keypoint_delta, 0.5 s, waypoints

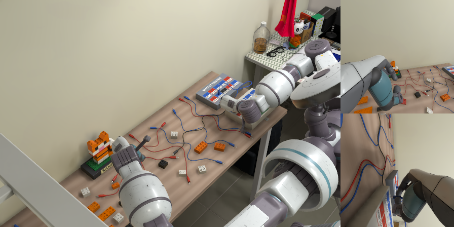R 298 1486 1664, 31 59 74, -88 -10 45, 0, tips 25 44 133, 28 69 136, 9 56 79. L -149 1281 1153, 38 82 43, 74 0 -67, 8, tips 25 -38 133, 26 -78 135, 9 -54 93. Camera 1560, -1 68 73, 100 1 0

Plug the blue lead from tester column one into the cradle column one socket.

R499511500502497501502498501t501504498i501496498m500500500 L500500500503500497496500503t500501500i500499501m500500501
